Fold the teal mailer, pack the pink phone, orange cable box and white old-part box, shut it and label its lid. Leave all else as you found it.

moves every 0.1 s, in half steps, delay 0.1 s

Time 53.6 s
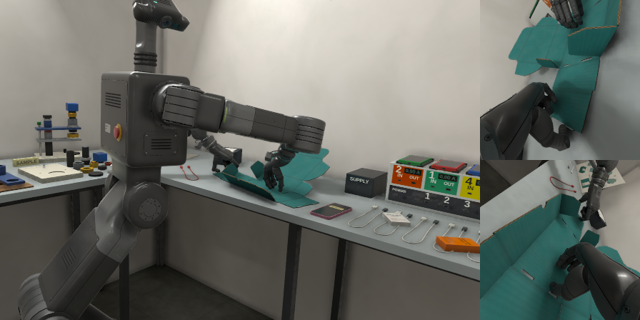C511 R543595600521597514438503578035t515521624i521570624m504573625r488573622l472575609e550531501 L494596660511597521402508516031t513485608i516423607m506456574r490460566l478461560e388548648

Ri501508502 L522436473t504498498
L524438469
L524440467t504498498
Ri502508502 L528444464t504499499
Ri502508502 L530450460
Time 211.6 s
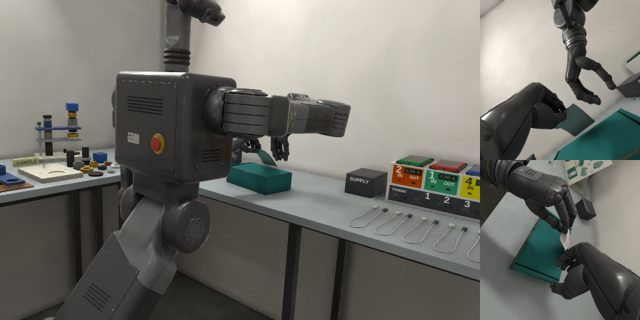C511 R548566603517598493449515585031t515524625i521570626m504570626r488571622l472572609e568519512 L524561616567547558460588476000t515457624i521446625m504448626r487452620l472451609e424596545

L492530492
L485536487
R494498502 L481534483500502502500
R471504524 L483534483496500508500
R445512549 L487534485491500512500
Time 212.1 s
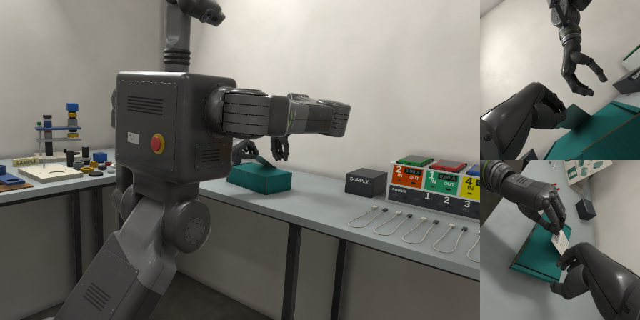C511 R548566603517598493449515585031t515524625i521570626m504570626r488571622l472572609e568519512 L522568614567547558459588476000t515457624i521446625m504448626r487452620l472451609e419596541

R432522560 L491534489489498513500
R437528559500500500500 L492534494489498513500
R458538538 L496520496491500510500
R481544515
R498538502e494512500
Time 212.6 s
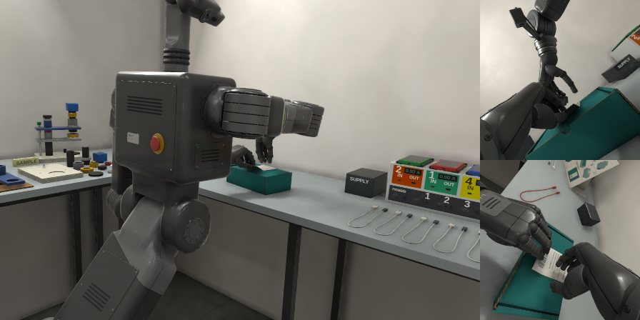C511 R533573616516598492449515585031t515524625i521570626m504570626r488570622l472572609e552522525 L519577612561558554451581469000t515458625i521446625m504448626r487451621l472451609e417596539

R500524498e498506500
R500512498
hold
Ri501503500
hold
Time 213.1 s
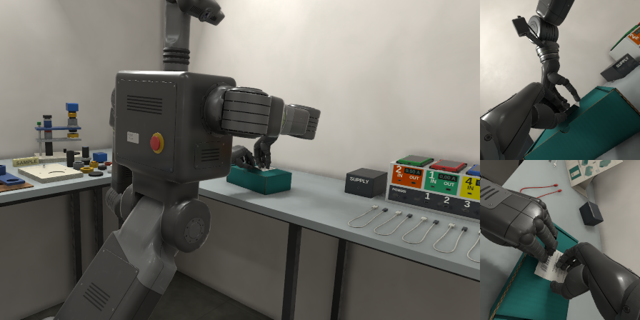C511 R533578617516598493449514585030t515524625i520567625m504570626r488570622l472572609e550524525 L519577612561559553450581469000t515458625i521447625m504448626r487450621l472451609e416596539

Ri501504501
R502508494i501504501 Lt500494498i500504499m500502499
R502510494i501505502 L502494500t501500500i500500501m500501500r500501500
R502512494 L504492500t500501500i500499500m500499500r500499500l500499500
R502514494i500506502 L506492502t500501500i500498500m500498500r500498500l500498500
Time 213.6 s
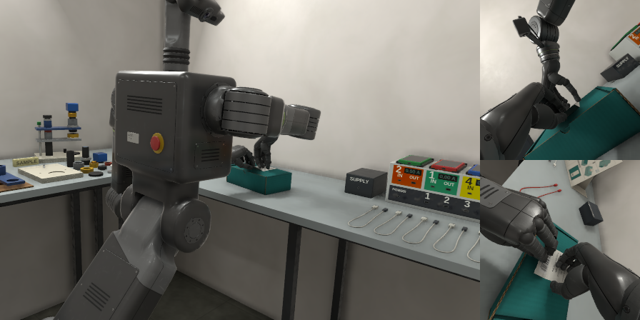C511 R533578617516598493449514585030t515524625i521568625m504570626r488570622l472572609e551524525 L519577612561559553450581469000t515459625i521447625m504448626r487450621l472451609e417596540

R502516494i500506501 L508492502t500502500i500497500m500497500r500497500l500497500
R502518494i500507501 L506492502t500503500i500496500m500496500r500496500l500496500
L504494500t500510500i500491500m500491500r500492500l500490500
R504518494i501509502 L498494496t500516499i500487500m500488500r500487500l500484500
Rm500501500 L492496492t500516498i500490500r500489500l500487500
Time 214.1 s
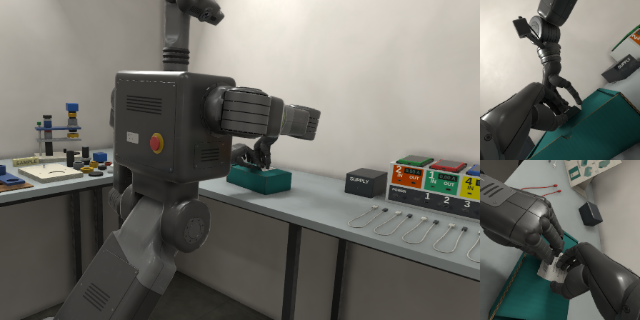C511 R533578617516599494449513585030t515524625i521567624m504569626r488570622l472572609e551525525 L520575612561559553450581468007t515464625i521441625m504443626r487445621l472445609e418596541

Ri501510502 L485494485t499511497i500496500r500491500
Ri501511502m499501500 L479494481l500496500
Ri500512502 L477494479m500499499
Ri500513503 L477494479t500503500
Ri499513503m500501500 L477496481
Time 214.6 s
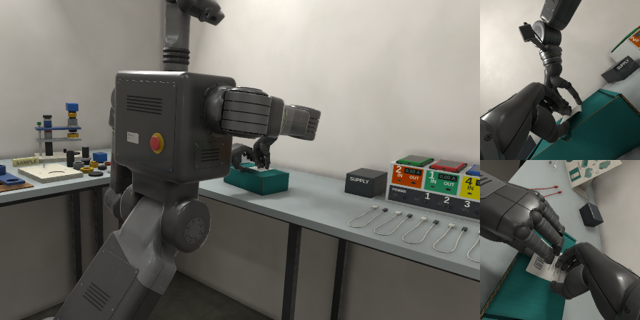C511 R532578617515599494449513585029t515524625i522566624m504569625r488570622l472572609e551525525 L517575610561558554450581469030t515478623i521433625m504433626r487432621l472431609e415596538

Ri499514503 L485498485t500497501
Ri499514502 L496500496t500494502
Ri499514502
Ri499515502
hold
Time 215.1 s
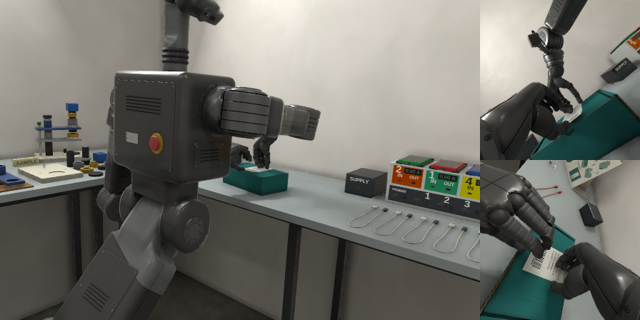C511 R532578617515599494449513585030t515524625i521567625m504570625r488570622l472572609e551525525 L513574606561558554450581469028t515475624i521433625m504432625r487432621l472431609e412596535

Ri499516502
hold
Ri499517502 L504502504
L506504506
Ri500518502 L506504506
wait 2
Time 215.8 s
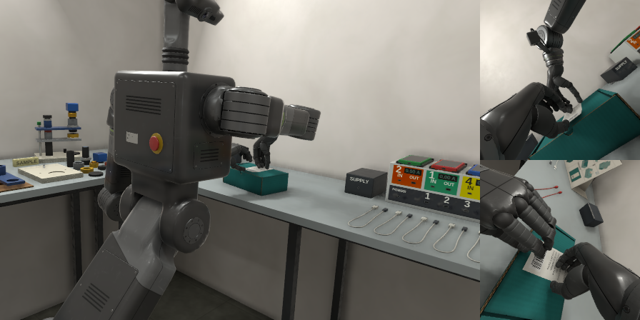C511 R532578617515599494449513585030t515524625i521568625m504570625r488570622l472572609e551525525 L514574607561558554450581469026t515474625i521433625m504432625r487432621l472431609e412596536

R508506500i500519501 L462484502
R510490503 L422468504
R517482511i499517501 L404462525
R521480519498502498500i499506500 L407464547
R517498515i500489500 L409462559
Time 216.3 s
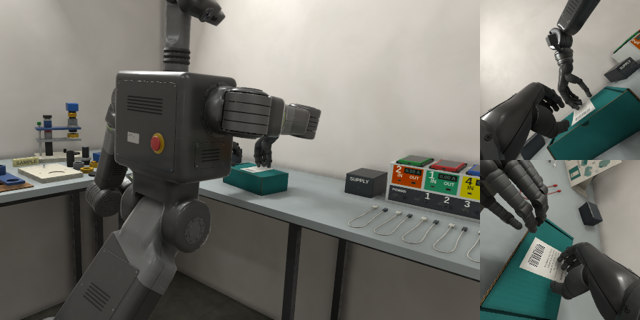C511 R534576618516598493449515585039t515524625i521586626m504570625r488570622l472572609e550523526 L501570609561559553450581468026t515474625i521433625m504432625r487432621l472431609e399592539

R510518505i501484499 L410462561
R504522498 L414462561
R504514496i500493499 L419464559
Ri500495499 L439474545
R504508492i500494499 L464484526
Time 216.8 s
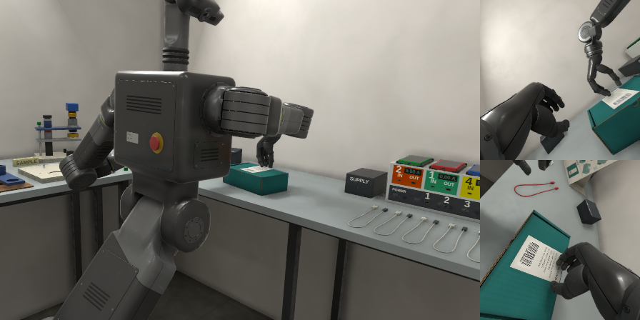C511 R536577621516598493450514585033t515524625i521573626m504570625r488570622l472572609e546524528 L478560625561559553450581469026t515474625i521433625m504432625r487432621l472431609e373574553

R504492492 L487492511
R501474490 L498496502
R479470477i500500501
R458480460i500502501
R445494449e546494471
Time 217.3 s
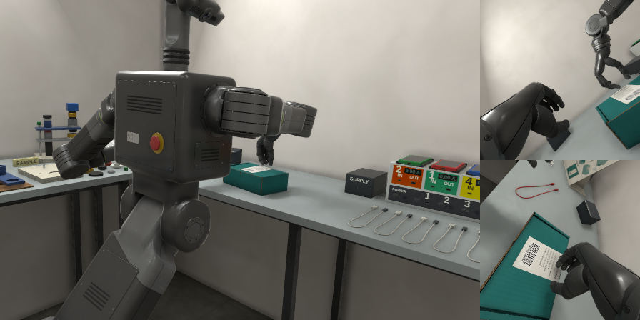C511 R536574619517598492450515585030t515524625i521568625m504570625r488570622l472572609e550522526 L473558629561559553450581468026t515474625i521433625m504432625r487432621l472431609e368568555

R445502449
R456516459
R470528472
R487528487
R496520496
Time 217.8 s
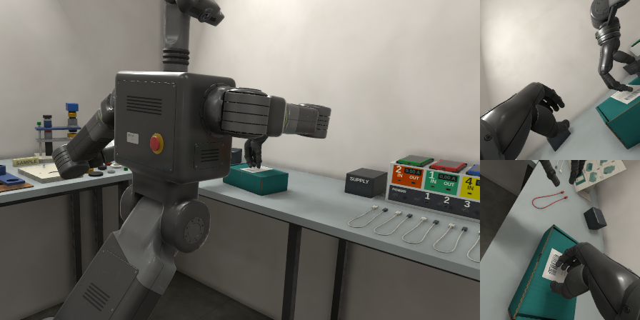C511 R522576608517598492450515585031t515524625i521569626m504570625r488570622l472572609e558523520 L473558629561559553450581468026t515474625i521433625m504432625r487432621l472431609e368569555

hold
R502506496i500502500
R502494496i501503501
R504478496500502500500
R506444492502506502500
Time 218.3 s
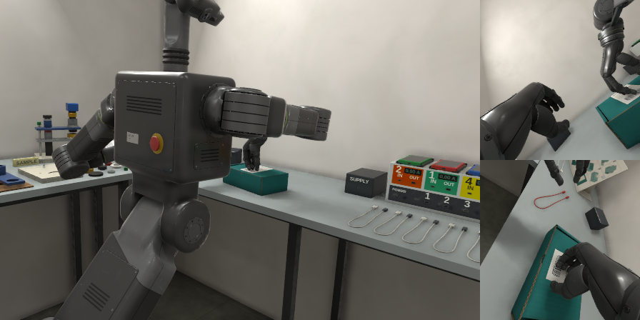C511 R522578607517598492450515585031t515524625i521569625m504570625r488570622l472572609e558524520 L473558629561559553450581468026t515474625i521433625m504432625r487432621l472431609e368569555

R511418481504514506500e527456481
R533426454506518508500i500499499
R556446429507520510500
R573468416505522510500
R577476412505522510500
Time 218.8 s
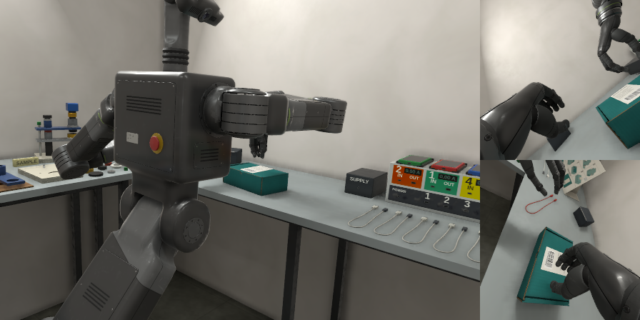C511 R528563599511599495460509591031t515524625i521570625m504570625r488570622l472572609e569517511 L473558629561559553450581468026t515474625i521433625m504432625r487432621l472431609e368569555

R577480412505522510500e566498398
R573482414505522510500e556494395
R562484427504518508500
R547488445504512506500
R530492464502508504500
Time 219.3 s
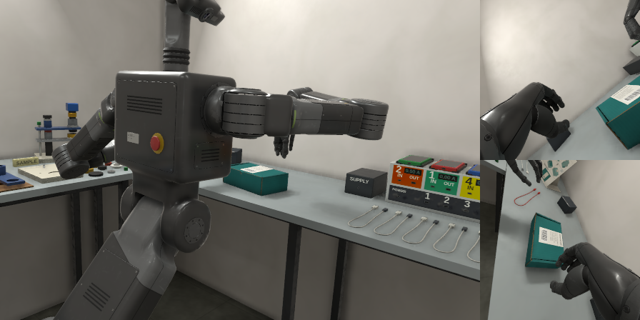C511 R545558579502600499477501597031t515524625i521570625m504570625r488570622l472572609e585517485 L473558629561559553450581469026t515474625i521433625m504432625r487432621l472431609e368568555

R517494481
R506498492500502500500
hold
hold
hold
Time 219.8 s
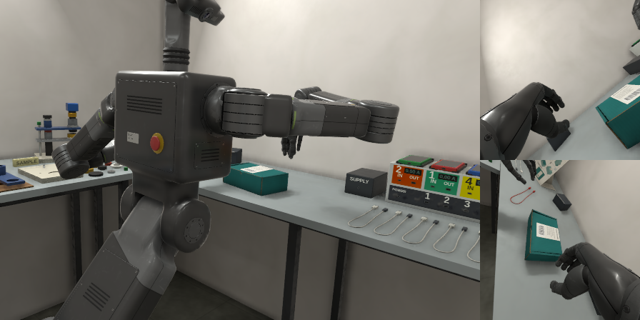C511 R550557573500600501482499598031t515524625i521570625m504570625r488570622l472572609e587518478 L473558629561559553450581468026t515474625i521433625m504432625r487432621l472431609e368568555

hold
L500496496
R504500500 L498496494
hold
hold
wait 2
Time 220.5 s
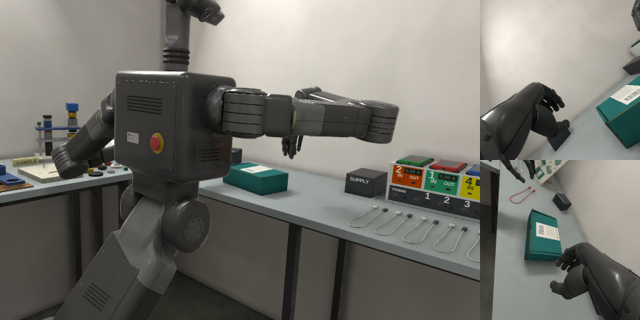C511 R550557573500600501482499598031t515524625i521570625m504570625r488570622l472572609e587518478 L473558628561559553450581468026t515474625i521433625m504432625r487432621l472431609e368568554

hold
hold
hold
hold
hold
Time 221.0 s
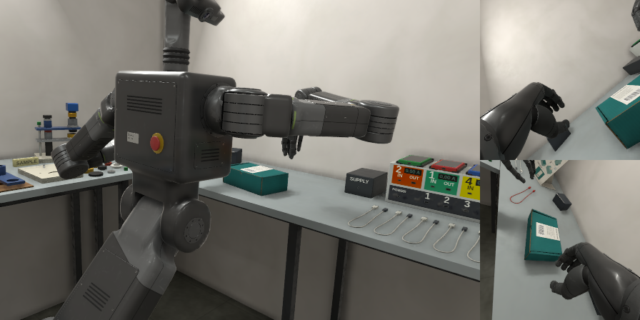C511 R550557573500600501482499598031t515524625i521570625m504570625r488570622l472572609e587518478 L473558628561559553450581468026t515474625i521433625m504432625r487432621l472431609e368568554

hold
hold
hold
hold
hold
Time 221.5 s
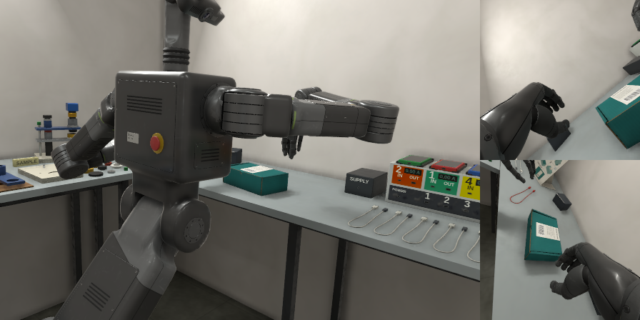C511 R550557573500600501482499598031t515524625i521570625m504570625r488570622l472572609e587518478 L473558628561559553450581468026t515474625i521433625m504432625r487432621l472431609e368568554

done
